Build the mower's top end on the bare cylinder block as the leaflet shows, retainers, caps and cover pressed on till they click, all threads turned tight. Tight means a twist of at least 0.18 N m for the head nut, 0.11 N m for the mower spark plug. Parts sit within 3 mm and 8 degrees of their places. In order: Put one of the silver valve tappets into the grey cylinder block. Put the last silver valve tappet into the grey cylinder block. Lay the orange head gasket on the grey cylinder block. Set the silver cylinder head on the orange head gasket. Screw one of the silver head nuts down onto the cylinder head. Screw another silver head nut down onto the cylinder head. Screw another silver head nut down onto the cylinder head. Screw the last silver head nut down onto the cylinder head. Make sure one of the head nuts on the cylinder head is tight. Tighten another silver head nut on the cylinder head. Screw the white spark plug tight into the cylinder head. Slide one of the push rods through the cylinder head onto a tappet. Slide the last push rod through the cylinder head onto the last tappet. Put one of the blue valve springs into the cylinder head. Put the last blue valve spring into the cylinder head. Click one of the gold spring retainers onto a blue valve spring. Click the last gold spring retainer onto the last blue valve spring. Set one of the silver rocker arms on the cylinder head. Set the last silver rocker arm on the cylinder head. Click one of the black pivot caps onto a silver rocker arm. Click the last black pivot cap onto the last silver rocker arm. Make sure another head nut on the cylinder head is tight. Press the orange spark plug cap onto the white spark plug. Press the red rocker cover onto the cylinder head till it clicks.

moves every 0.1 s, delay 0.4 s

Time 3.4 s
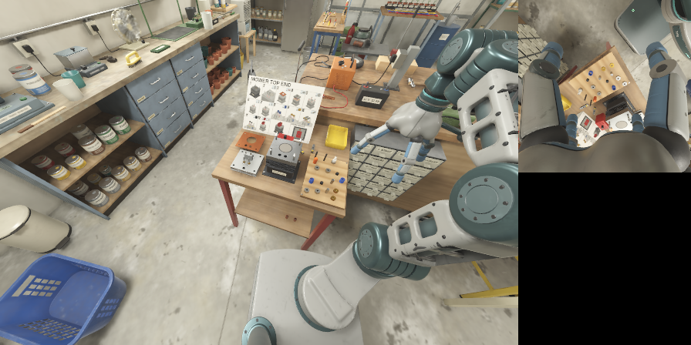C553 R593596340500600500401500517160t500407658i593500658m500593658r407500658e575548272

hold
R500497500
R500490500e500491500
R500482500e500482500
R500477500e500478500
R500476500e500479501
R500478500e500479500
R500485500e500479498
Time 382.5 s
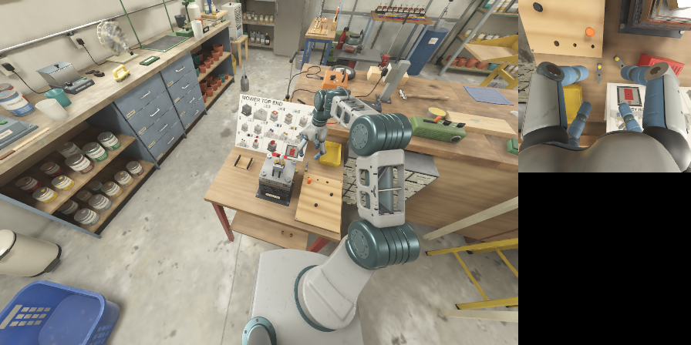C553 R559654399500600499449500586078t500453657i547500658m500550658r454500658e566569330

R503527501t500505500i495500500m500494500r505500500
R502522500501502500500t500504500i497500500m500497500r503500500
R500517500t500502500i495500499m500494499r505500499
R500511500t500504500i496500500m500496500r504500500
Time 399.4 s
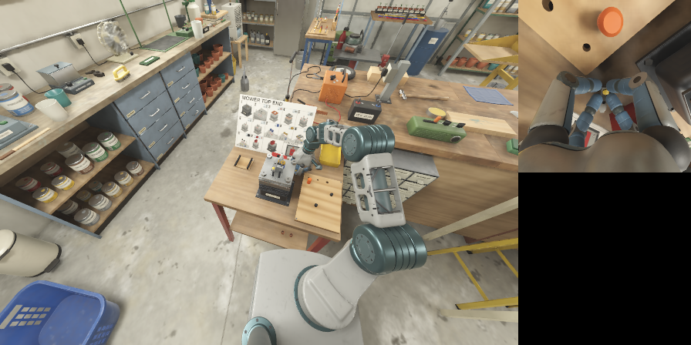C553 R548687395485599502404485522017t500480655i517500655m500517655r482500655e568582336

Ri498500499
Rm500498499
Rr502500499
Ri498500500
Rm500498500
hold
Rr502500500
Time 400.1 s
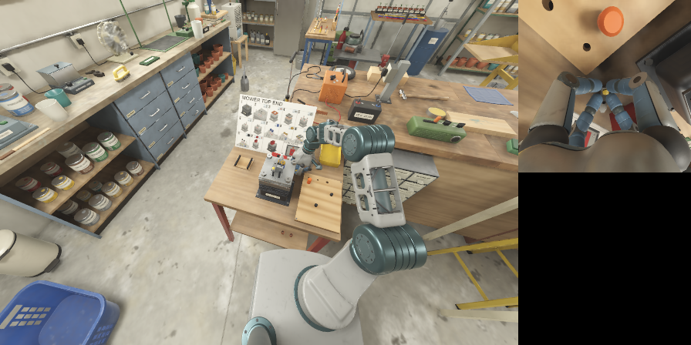C553 R548687395485599502404485522016t500481655i517500655m500516655r482500655e568582336

Ri498500499
hold
Rr502500499
Rm500498499
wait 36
R502501500500500499500
R504501501499500497500
R507501502499500496500
R509501503499500496500t500501500i498500499
R511501503499501495500t500502500i497500499m500496499r503500499
R512501503499501494500i496500499m500495498r505500499
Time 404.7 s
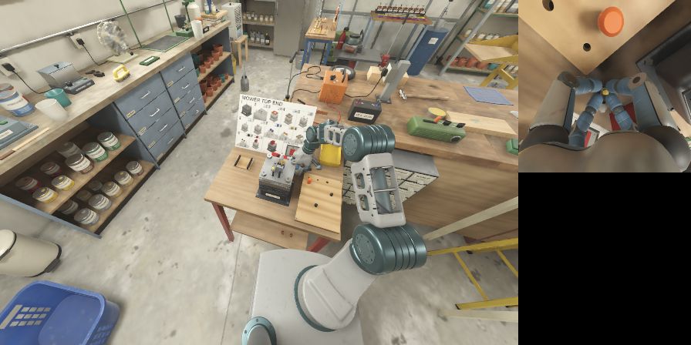C553 R548687395485599502404485522016t500481655i516500655m500516655r482500655e568582336

R512500503499500494500t500502499i495500498m500494497r506500498
R512501503499500494500t500502499m500493497
R509501502500500495500i496500498r506500497
R506501501i497500499
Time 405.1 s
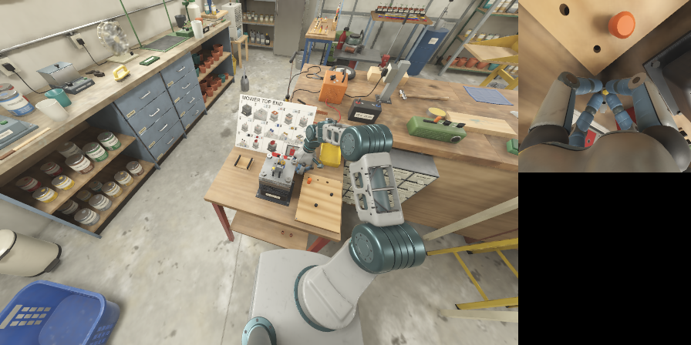C553 R551687396491600501403491523015t500482655i515500654m500516655r483500655e567582337

R504501500500501498500t500498501i501500501m500497499r502500499
Rt500494502i508500503m500504501r496500501
Rt500491503i513500504m500509502r492500502
Ri513500504m500510503r491500503
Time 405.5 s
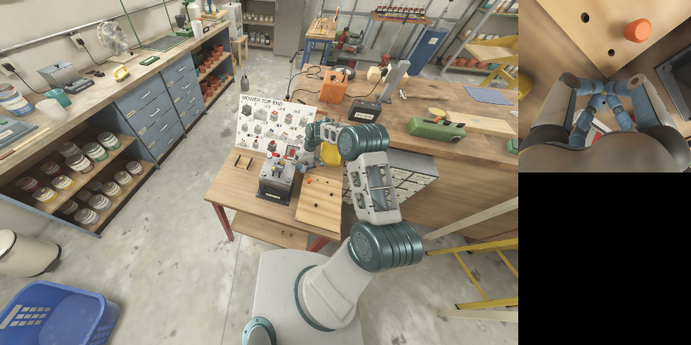C553 R556687397498600500403498522013t500484654i512500653m500516655r483500655e565582337

Rm500509502r492500502
R500500501m500504501r496500501
R498498504t500499500i501500500m500501500r499500500
R496497507m500499500r501500500
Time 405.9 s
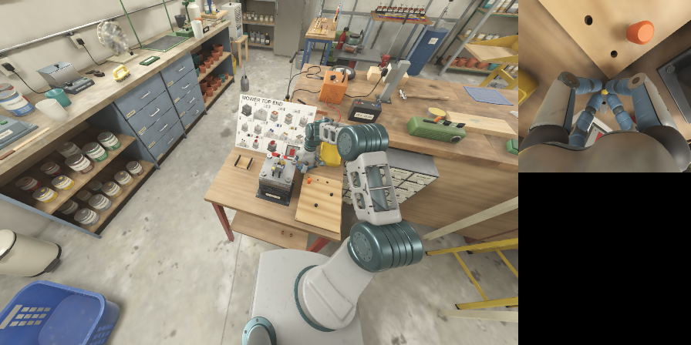C553 R556687398500600500403500523021t500479656i518500655m500519656r480500656e565582337

R493498509
R493500510
R495500509
R496500506
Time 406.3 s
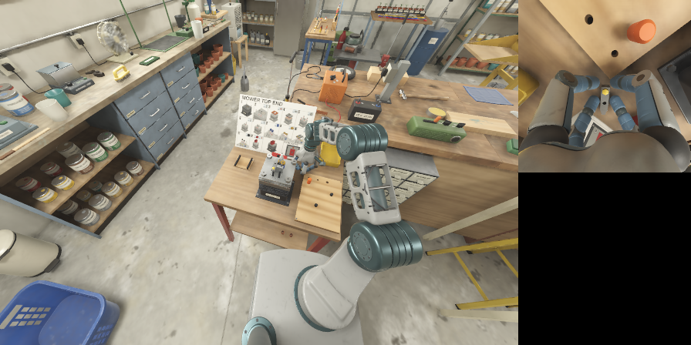C553 R556687398500600500403500523032t500475657i526500658m500527658r474500658e565583338

R498500503
hold
hold
hold
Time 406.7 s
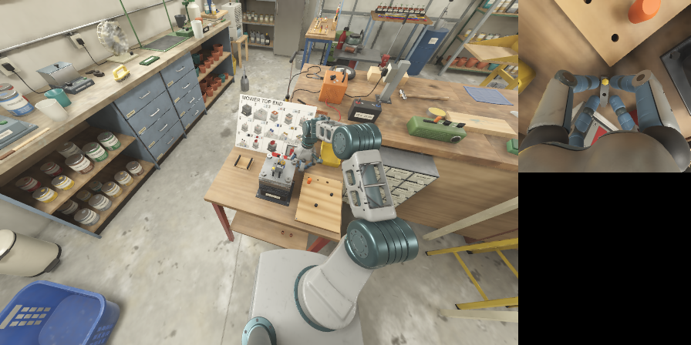C553 R554686402500600500403500523032t500475657i525500657m500526658r474500658e563585340

R500501501500503500500t500501500i497500499m500497499r503500499
R500503501500507500500t500504498i493500497m500492497r508500497
R500503501500506500500t500504500i496500500m500495500r505500500
Ri497500501m500497501r503500501
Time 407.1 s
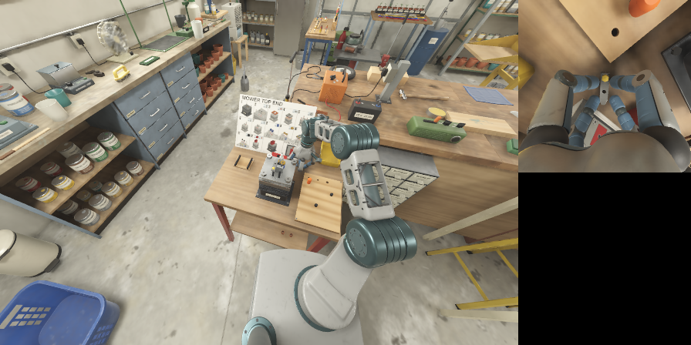C553 R553686403500600500403500523032t500475657i525500657m500526658r475500658e562585341

R500500500t500502501i504500501m500503501r497500501
Rt500500499i499500500m500499499r502500499
Rt500503498i493500497m500493496r508500496
Ri493500497
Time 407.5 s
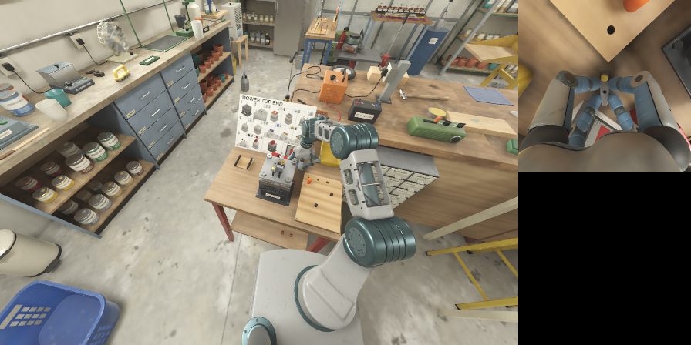C553 R553687403500600500405500530024t500478657i521500656m500521657r479500657e562585341

hold
Ri497500499m500496499r504500499
Ri497500499r503500499
Rt500502500i496500499m500496499r504500499
Rt500503499i496500498m500495498r505500498
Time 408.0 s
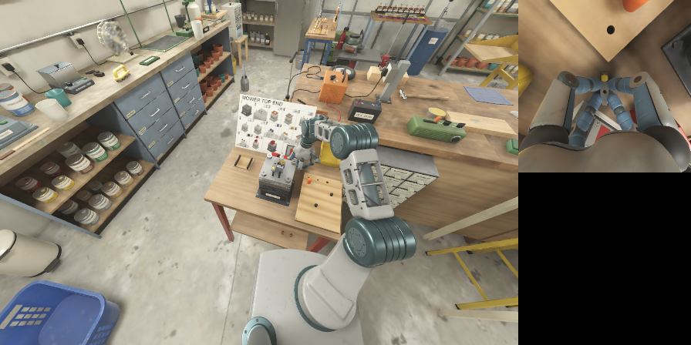C553 R553687403500600500405500530019t500480656i519500656m500518655r482500656e562585342

Ri495500498m500494497r507500497
Rt500503498i494500497m500493496r508500496
Rt500503498i493500496m500491496r509500495
Rt500504498i492500496m500490495r510500495
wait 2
R500492499499501500500e502500496
R500480499499502500500e502492493
R500464499500505500500e502484490
R498453498500509500500
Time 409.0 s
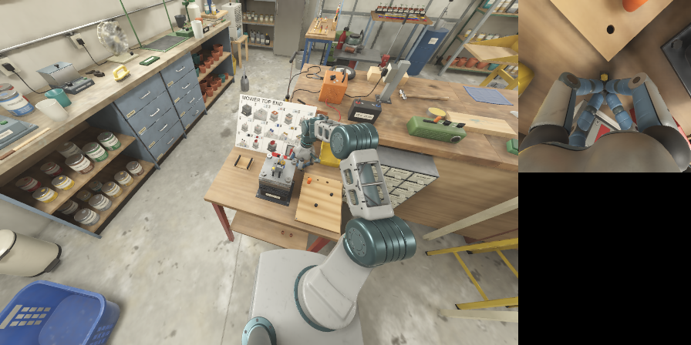C553 R553687404500600501405500530014t500483655i516500655m500516655r484500655e562585342

R495446495500513500500
R492442490500515500500
R487442484499516500500
R483444480499517500500
